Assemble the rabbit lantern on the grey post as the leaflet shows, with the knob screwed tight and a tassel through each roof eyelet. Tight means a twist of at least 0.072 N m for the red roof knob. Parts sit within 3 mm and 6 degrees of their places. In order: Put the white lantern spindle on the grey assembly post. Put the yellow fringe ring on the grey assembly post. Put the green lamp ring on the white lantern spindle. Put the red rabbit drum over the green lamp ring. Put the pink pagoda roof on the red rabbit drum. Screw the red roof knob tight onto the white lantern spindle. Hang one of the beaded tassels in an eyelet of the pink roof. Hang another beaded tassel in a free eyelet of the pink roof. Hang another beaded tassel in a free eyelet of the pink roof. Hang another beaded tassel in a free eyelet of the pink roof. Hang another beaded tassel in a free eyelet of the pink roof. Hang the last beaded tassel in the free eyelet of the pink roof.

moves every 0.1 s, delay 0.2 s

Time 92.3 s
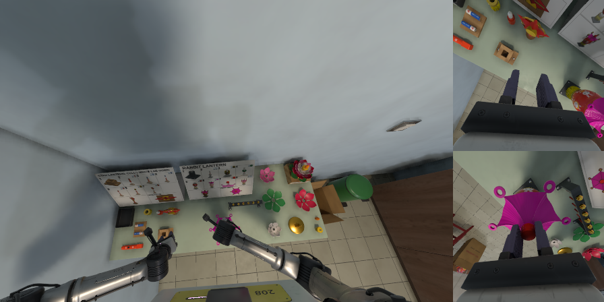C566 R500710236500600499556501583025e572657197 L432705228482591537589500545034e372622192

R499501500500556500500
R499500500500557500500
R500500500500555499500
R500500500501545499500e472489476
R500500500501533499500
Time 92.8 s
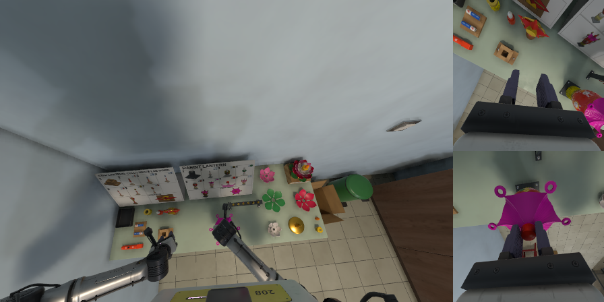C566 R500711236500600499600500494026e555653177 L432705228482591537589500545034e372622192

R500500501501518500500
hold
R500500501500501500500
hold
hold
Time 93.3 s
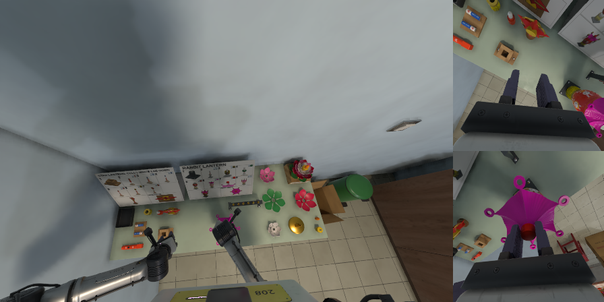C566 R500711236500600500589500455025e550650172 L432705228482591537590500545034e372622192

R500500500500499500500
R500500500500498500500
R500500500500497500500
R500500500500496500500
hold
R500500500500499500514
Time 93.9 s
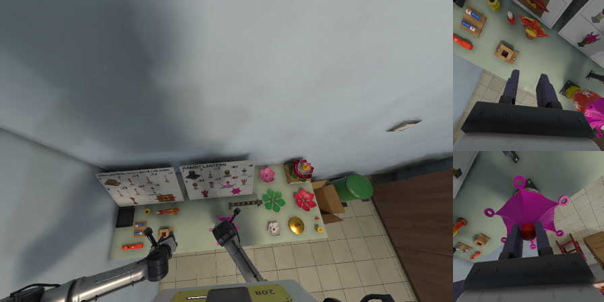C566 R500711236500600499591500458025e550651173 L432705228482591537590500545034e372622192

R500500500500500500509
hold
hold
hold
hold
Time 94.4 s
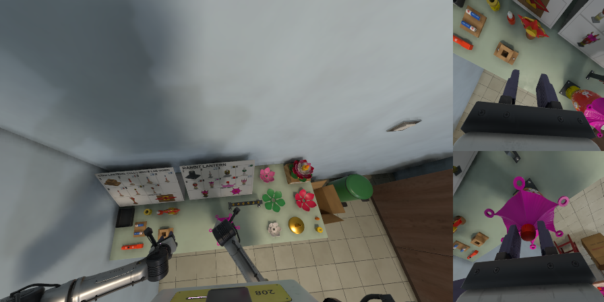C566 R500711236500600499591500460039e551651173 L432705228482591537590500545034e372622192

hold
hold
R500487501
R501476504500498501488
R502478509502488503500
R505487515503477505500
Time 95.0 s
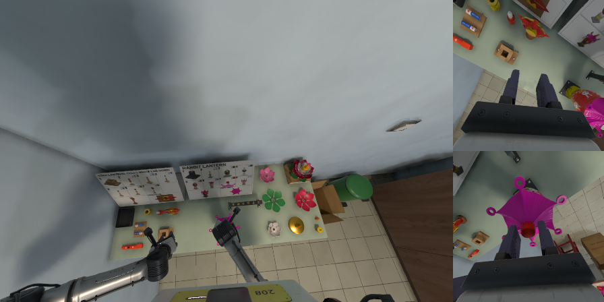C566 R500706236499600499592500460034e550650172 L432705228482591537590500545034e372622192

R507494520504470506500
R506498523505467506500
R506500524506467506500
R507500524507467506500e536508536
R507500523508467506500
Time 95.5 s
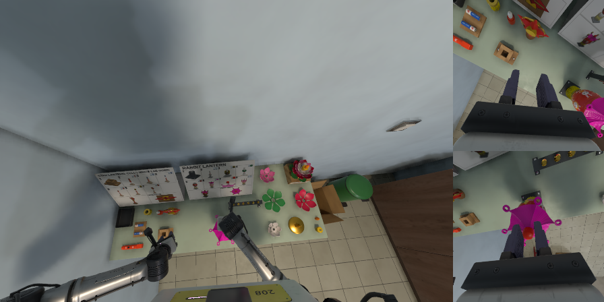C566 R503702247488599505599511513022e565655185 L432705228482591537590500545034e372622192

R507501523509468505500
R506503521509468505500
R506505519510468504500
R506507518511468504500
R505511517512470504500
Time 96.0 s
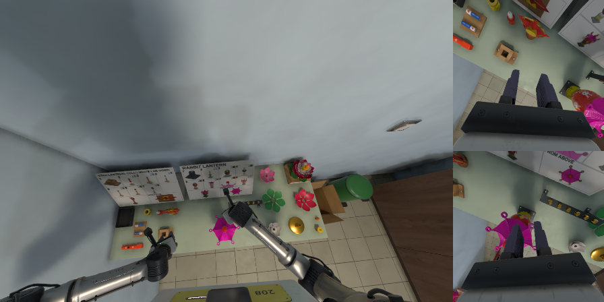C566 R507703258475596510572512568022e583656203 L432705228482591537590500545034e372622192

R505517517511474503500
R505524516509480503500
R504535513505489502500
R504542509
R501537504500499500500
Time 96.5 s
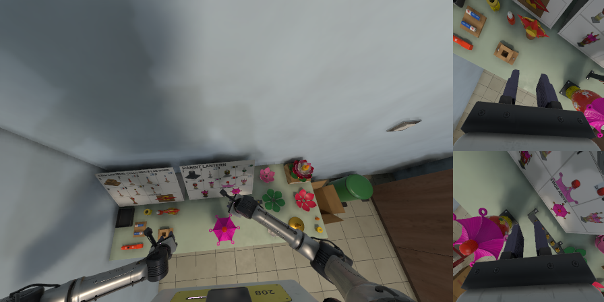C566 R510715267465593514538501593022e591654215 L433705228482591537590500545034e372622192

R501527502
R501514500
R500505499
hold
hold
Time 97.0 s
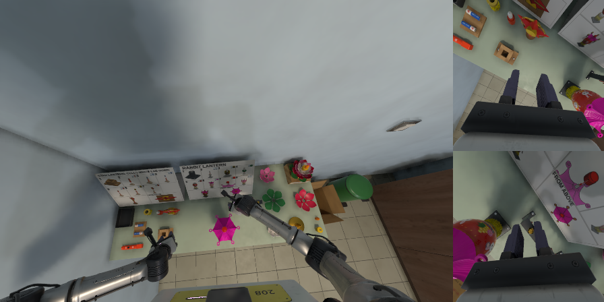C566 R510727268465593513537501593022e588654217 L432705228482591537590500545034e372622192

R500509500
R499518501
R499520501501501500500
R500516501
R500510500
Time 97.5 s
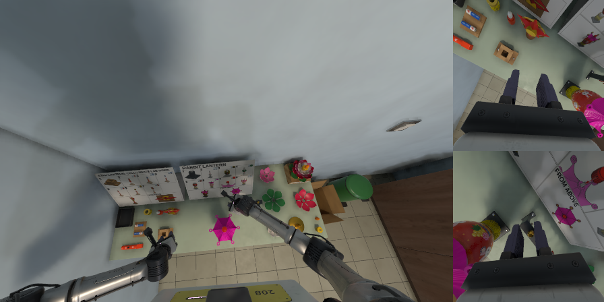C566 R510733268465593514537500593022e585655218 L432704228482591537589500545034e372622192

hold
hold
R501500500500500500486
hold
hold
hold
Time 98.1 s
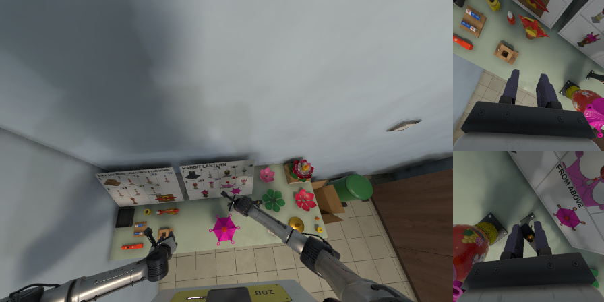C566 R510735268465593514538500593022e584655218 L432705228482591537590500545034e372622192

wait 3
R500501500500500500496
hold
hold
R500487500
R500473500
R500459500
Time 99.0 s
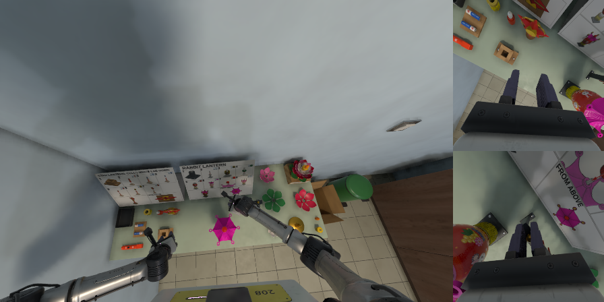C566 R510735268465593514538500593012e585655218 L432705228482591537590500545034e372622192

R499452499
R495449495
R490450490500499500500
R484451484
R481452481499499500500
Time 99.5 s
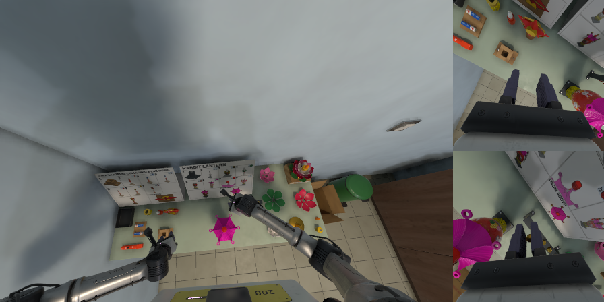C566 R509711267465593514537500593012e591653215 L433705228482591537590499545034e372622192

R481453480499499500500
R481453480500499500500
R479455477500498500500
R476462475
R472485471500498500500
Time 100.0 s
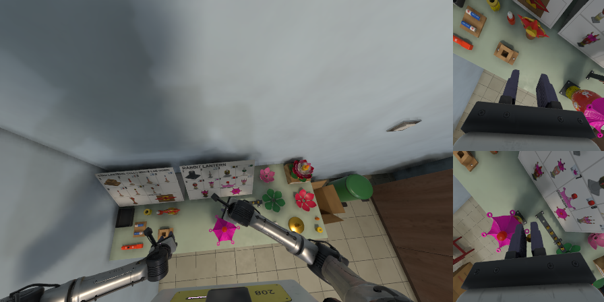C566 R499686257465593514536500593012e586655213 L433705228482591537590500545034e372622192

R470511468
R472527469500498500500
R475530473
R479521478500499500500
R483509482500499500500
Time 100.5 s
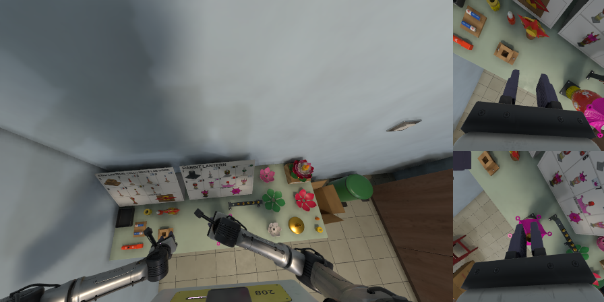C566 R485686241465593512532500595012e575657205 L432705228482591537589500545034e372622192

R491502490
R498500496
hold
R500500500
hold
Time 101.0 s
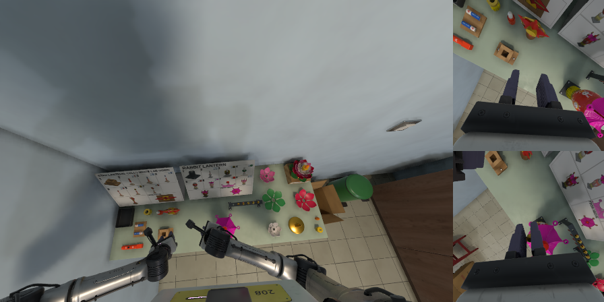C566 R479690235465593512531500595012e572658202 L433705228482591537590500545034e372622192

R499505500
R499511500499499500500
R499514500
R500515501
R501520500
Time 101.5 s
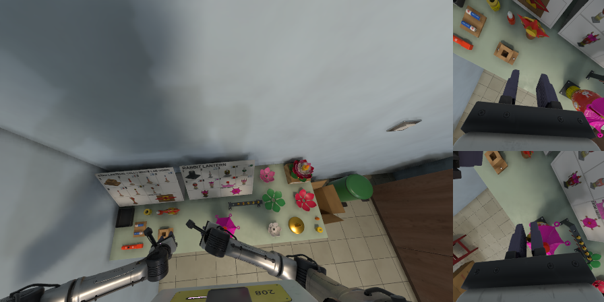C566 R479694235464593511531500595012e572658203 L432705228482591537590500545034e372622192

R501525500
R500529499
R500530499
R500525500
R500518500
